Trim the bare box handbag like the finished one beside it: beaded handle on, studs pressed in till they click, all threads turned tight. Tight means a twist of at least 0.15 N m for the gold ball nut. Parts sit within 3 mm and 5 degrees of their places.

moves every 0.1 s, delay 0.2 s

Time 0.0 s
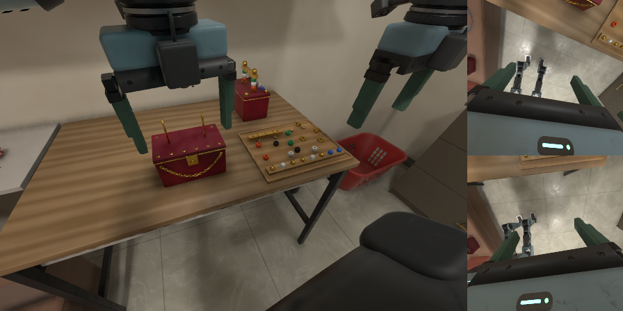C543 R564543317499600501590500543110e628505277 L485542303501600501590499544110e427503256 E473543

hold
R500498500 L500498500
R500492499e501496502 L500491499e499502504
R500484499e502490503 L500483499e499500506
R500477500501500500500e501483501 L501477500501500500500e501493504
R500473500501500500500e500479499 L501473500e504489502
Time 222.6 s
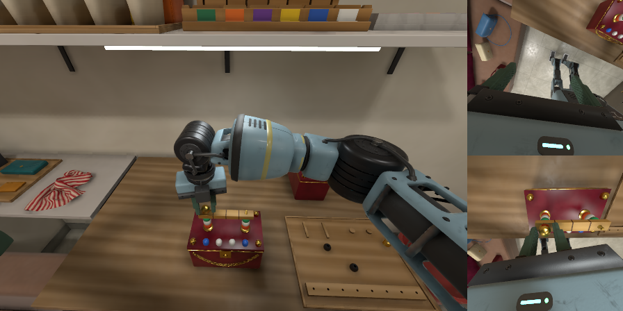C538 R483606327500600500594500535030e559556310 L420556276501600501599499510110e360533239 E493537

R500499500500450501500
R500499500500469501500
hold
hold
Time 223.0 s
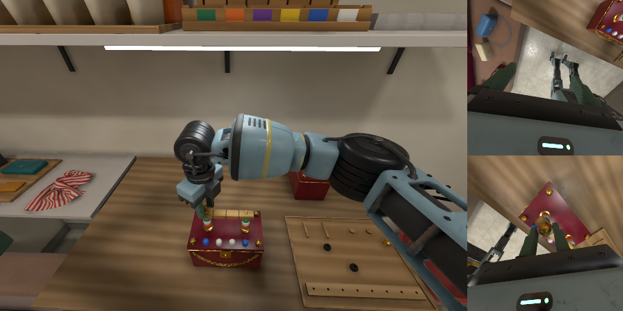C538 R483606327499600500545501590030e560555310 L420556276501600501599499510110e360533239 E493537

hold
R500500501500500499470
hold
R500500500500500500500
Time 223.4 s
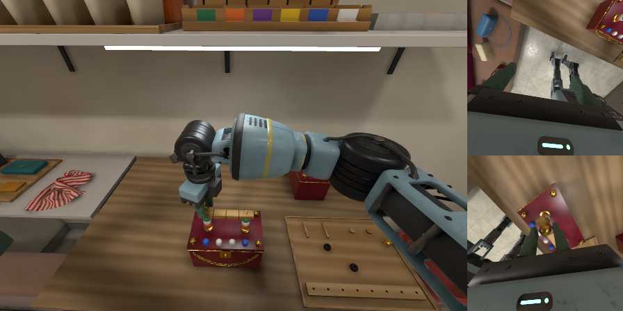C538 R483606327500600500541500591026e559555310 L420556276501600501599499510110e360533239 E493537

hold
R500501500500504500500
R500502500500512500500
R500502500500525500500
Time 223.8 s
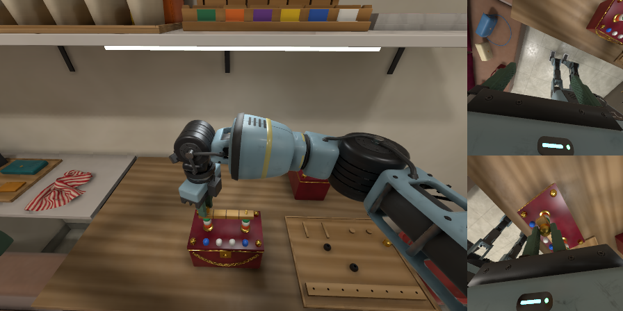C538 R483606327500600500543500590022e559555310 L420556276501600501599499510110e360533239 E493537

R500502500500540500500
R500502500500549500500
R500502500500552500500
R500502500500553500500
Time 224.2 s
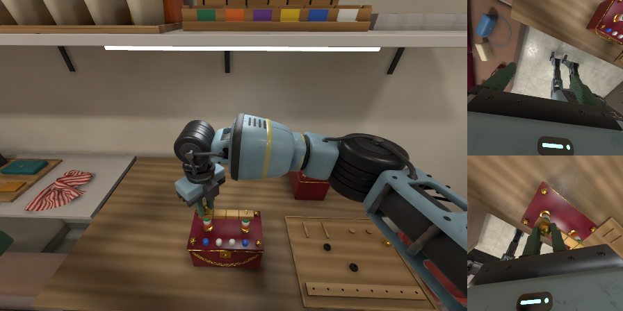C537 R483606327500600500583500555022e559555310 L420556276501600501599499510110e360533239 E493537

R501502501500553500500
R501502501500553500500
R501502501500553500500
R501502500500553500500
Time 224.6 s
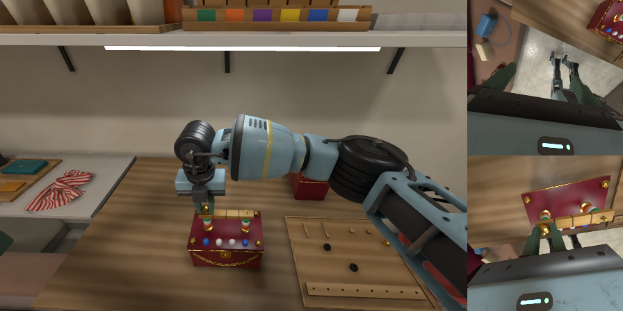C537 R483606327499600500598501479022e559556310 L420556276501600501599499510110e361533239 E493537

R501502500500554500500
R501502500499554500500
R501502500499553500500
R501502500500553499500
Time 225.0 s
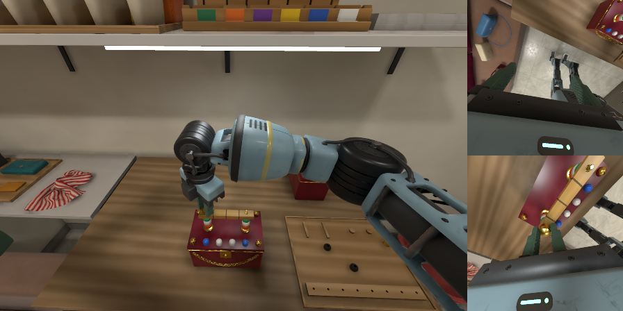C538 R483606327499600500552501415022e559557310 L420556276501600501599499510110e361533239 E493537

R501502500499553499500
R501502500499553500500
R501502500499553500500
R501502500499553500500
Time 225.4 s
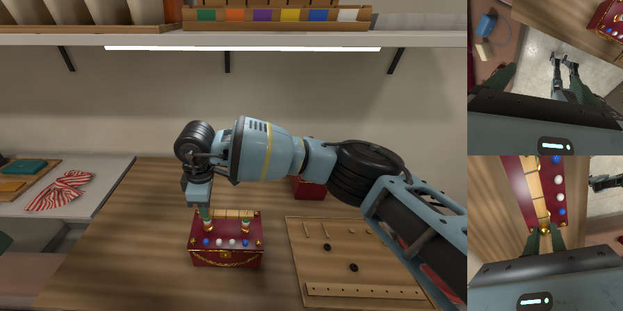C537 R483606327499600500475500403022e559559309 L420556276501600501599499510110e361533239 E493537

R501502499499553500500
R501502499499553500500
R501502499499553500500
R501502499499553500500
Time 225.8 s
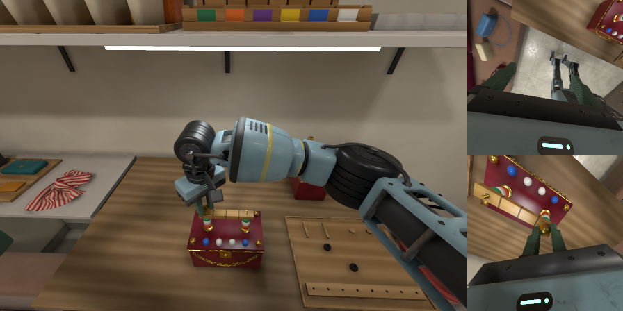C538 R483606327499600501413500451022e559560309 L420556276501600501599499510110e361533239 E493537

R501502499499553500500
R501502499499553500500
R500501499499553500500
R500501499499553500500
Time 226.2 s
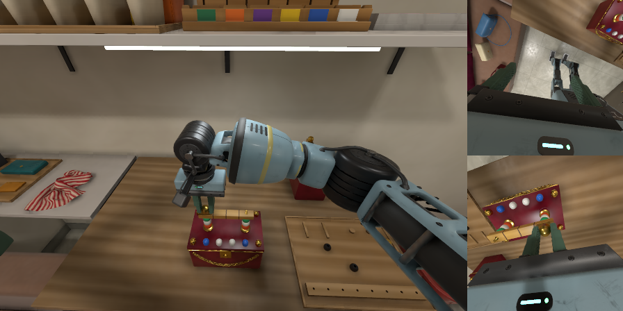C538 R483606327500600501404500528022e558562309 L420556276501600501599499510110e361533239 E493537

R500501499499553500500
R500501499499552500500
R500501499500552500500
R500501499500540500500
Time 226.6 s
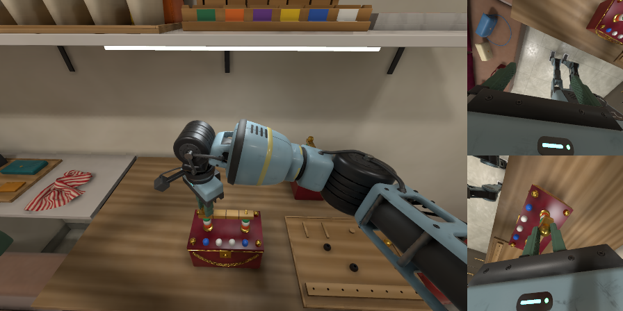C538 R483606327500600500454500589022e558564309 L420556276501600501599499510110e360533239 E493537

R500501499500519500500
hold
hold
R500501500500500500510
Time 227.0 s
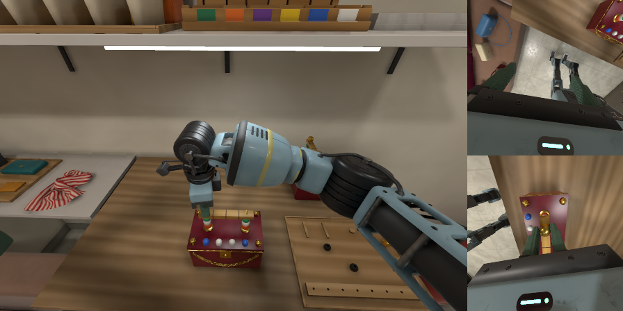C538 R484606327500600500489500599022e558565308 L420556276501600501599499510110e360533239 E493537

R500501500500500500508
R500500500
hold
R500499500500496500500
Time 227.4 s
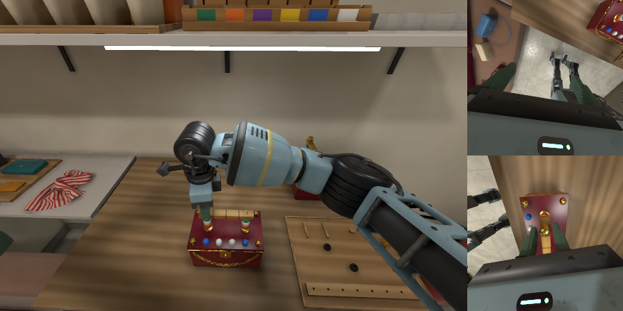C538 R483606327500600500489500599030e558565308 L420556276501600501599499510110e360533239 E493537

R500500500500477500500
R500500500500457500500
R500500500500448500500
R500500500500446501500
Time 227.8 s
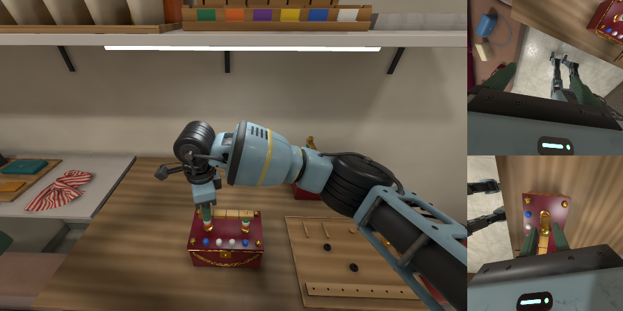C538 R483606327500600500456500590030e558564309 L420556276501600501599499510110e360533239 E493537

R500500500500446500500
R500500500500446500500
R499500500500447500500
R500500500500447500500
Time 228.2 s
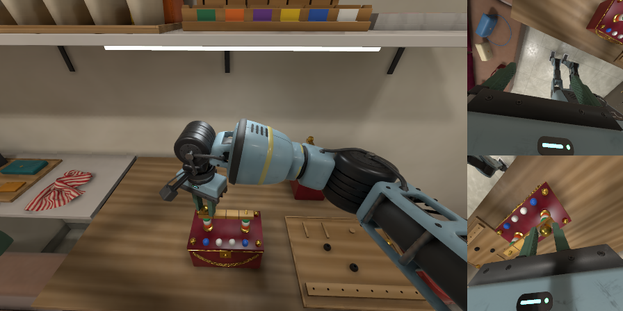C538 R483606327500600500404500529030e558562309 L420556276501600501599499510110e360533239 E493537

R500500500500446500500
R500500500500446500500
R500500500500446501500
R500500500500446501500
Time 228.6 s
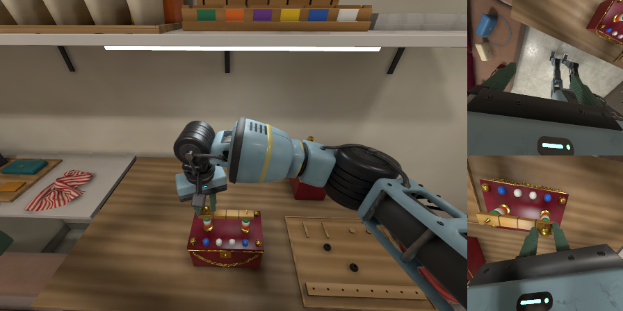C538 R483606327500600500413500450030e559560309 L420556276501600501599499510110e360533239 E493537

R500500500500446500500
R500500500500447500500
R500500500500447500500
R500500500500446500500
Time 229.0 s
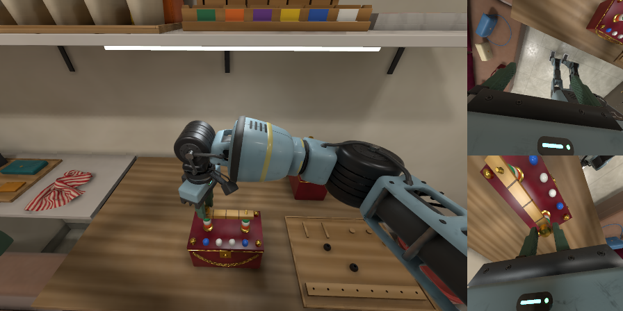C538 R483606327500600500478500402030e559558309 L420556276501600501599499510110e360533239 E493537

R500500500500446501500
R500500500500446501500
R501500500500446500500
R500500500500446500500
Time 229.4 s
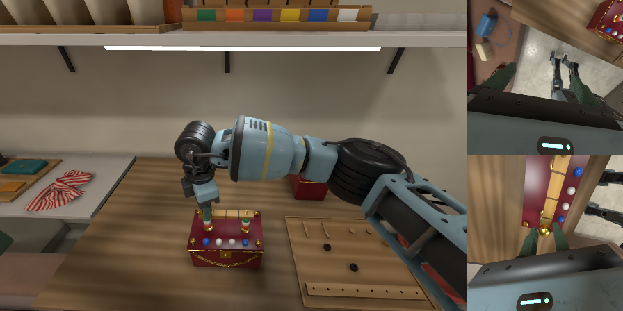C538 R483606327499600500556500417030e559557310 L420556276501600501599499510110e360533239 E493537

R500500500500447500500
R500500500501446500500
R500500500500446500500
R500500501500447500500
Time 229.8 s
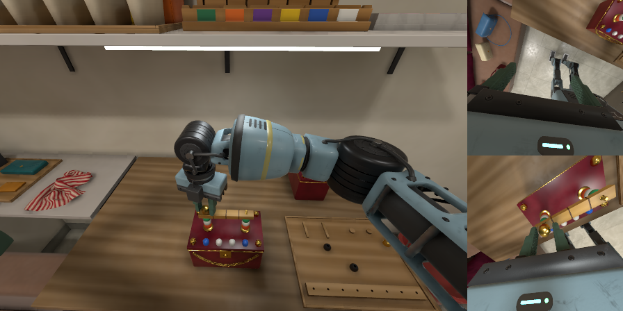C538 R483606327500600500599500486030e559556310 L420556276501600501599499510110e360533239 E493537

R500500500500446501500
R500500500500446500500
R500500500500446500500
R500500500500450500500
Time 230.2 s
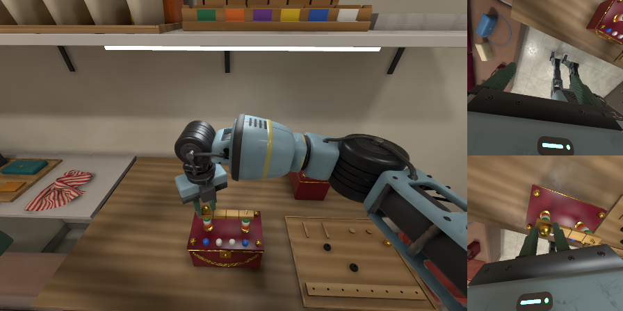C538 R483606327500600500578500563030e559555310 L420556276501600501599499510110e360533239 E493537

R500500500500469500500
R500500500
hold
hold
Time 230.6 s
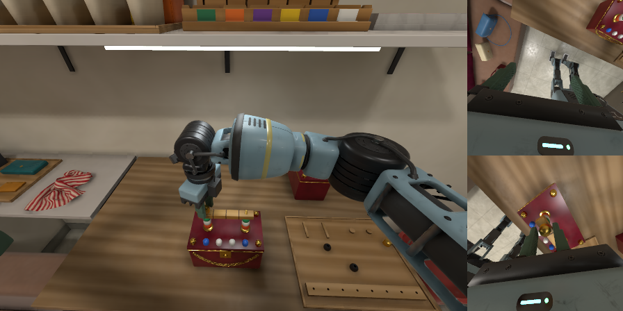C538 R483606327500600500540500592030e559555310 L420556276501600501599499510110e360533239 E493537

R500500500500500500470
hold
hold
hold
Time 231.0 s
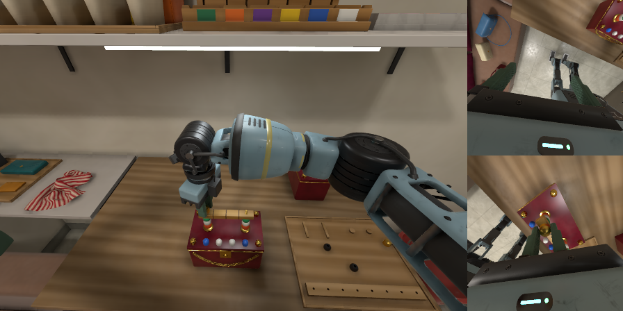C538 R483606327500600500540500592022e559555310 L420556276501600501599499510110e360533239 E493537

R500501500500504500500
R500501500500512500500
R500502500500525500500
R500502500500540500500
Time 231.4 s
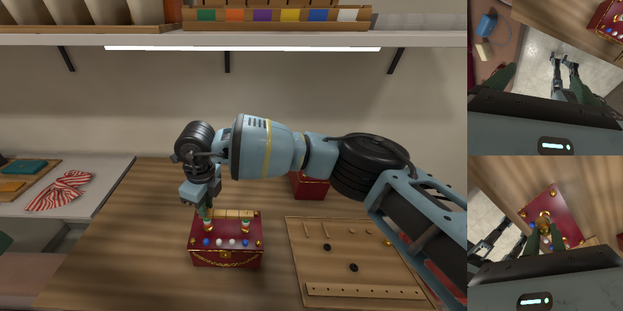C537 R483606327500600500548500588022e559555310 L420556276501600501599499510110e360533239 E493537

R500502500500549500500
R500502500500552500500
R500502500500553500500
R501502501500553500500
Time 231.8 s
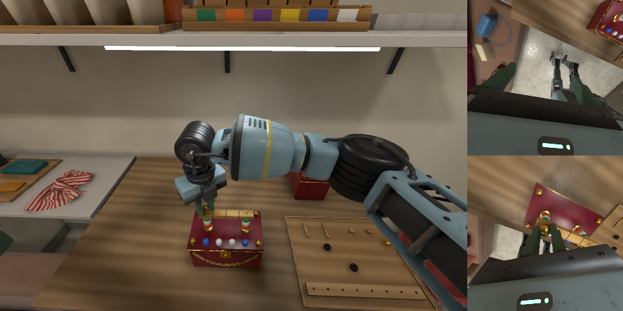C537 R483606327499600500592501538022e559556310 L420556276501600501599499510110e360533239 E493537

R501502501500553500500
R501502501500553500500
R501502501499553500500
R501502500499553500500
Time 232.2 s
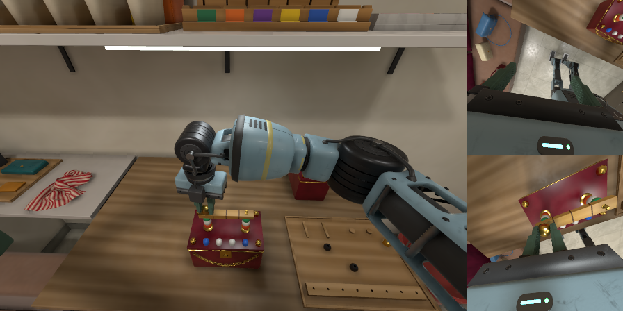C537 R483606327499600500592501460022e559557310 L420556276501600501599499510110e361533239 E493537

R501502500500553499500
R501502500500553499500
R501501500499553499500
R501501500499553500500
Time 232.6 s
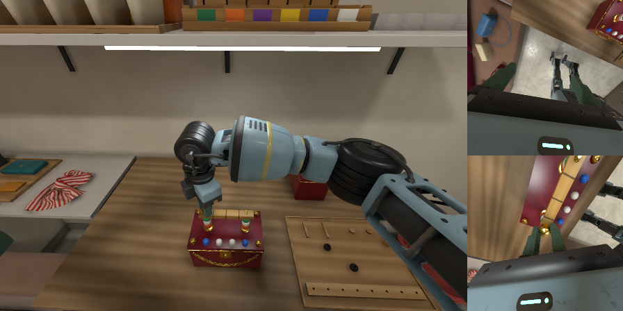C538 R483606327499600501535501406022e559558310 L420556276501600501599499510110e361533239 E493537

R501501500499553500500
R501501500499553500500
R501501500499552500500
R501501499499552500500
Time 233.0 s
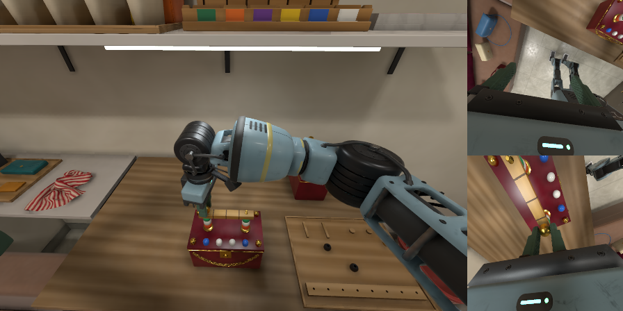C538 R483606327499600501456500410021e559559309 L420556276501600501599499510110e361533239 E493537

R501501499499553500500
R501501499499553500500
R501501499499552500500
R501501499499552500500
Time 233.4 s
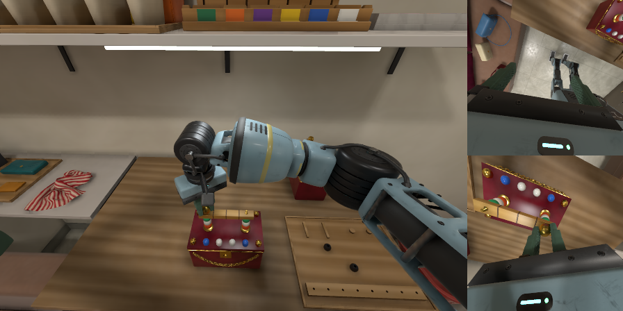C538 R483606327500600501405500469021e559561309 L420556276501600501599499510110e361533239 E493537

R501501499499552500500
R500501499499552500500
R500501499500553500500
R500501499500553500500
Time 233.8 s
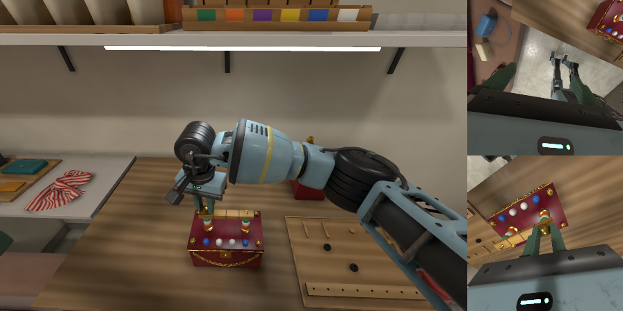C538 R483607327500600500412499547021e558562309 L420556276501600501599499510110e361533239 E493537

R500501499499552500500
R500501499499552500500
R500501499500541500500
R500501499500519500500
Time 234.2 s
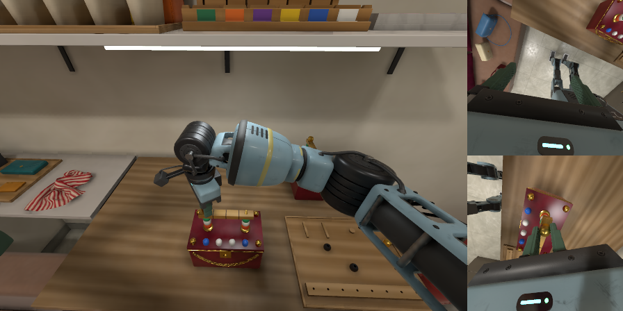C538 R484607327500600500472500596021e558565309 L420556276501600501599499510110e360533239 E493537

hold
hold
R500501500500500500510
R500500500499500500509
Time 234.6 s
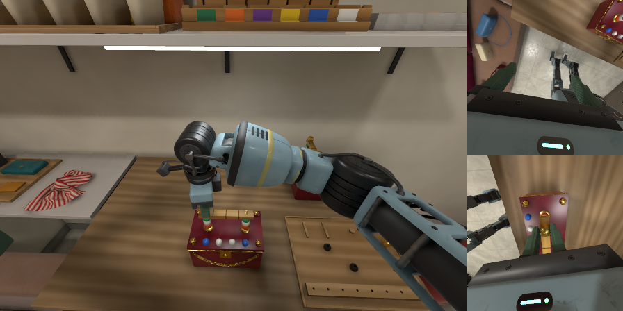C538 R484607327500600500489500599021e558565308 L420556276501600501599499510110e360533239 E493537

hold
hold
R500500500501496500500
R500500500501477500500
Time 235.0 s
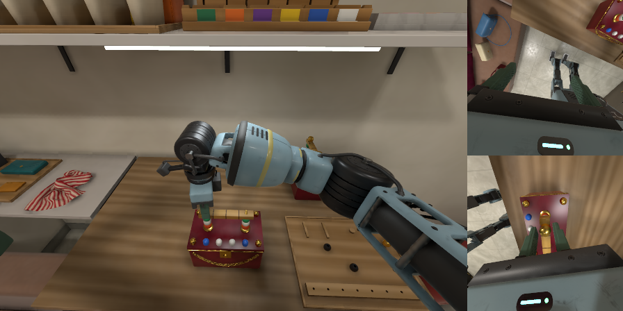C538 R484607327500600499489501599030e558565308 L420556276501600501599499510110e360533239 E493537

R500500500500457500500
R500500500500448500500
R500500500500446500500
R500500500500446500500
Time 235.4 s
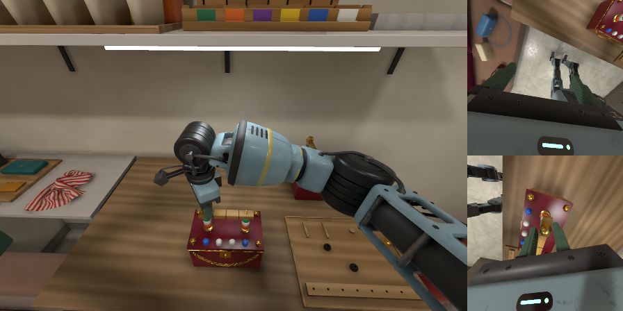C538 R483607327500600500439500579030e558564309 L420556276501600501599499510110e360533239 E493537

R500500500500447500500
R500500500500447501500
R500500500500446501500
R500500500500446500500
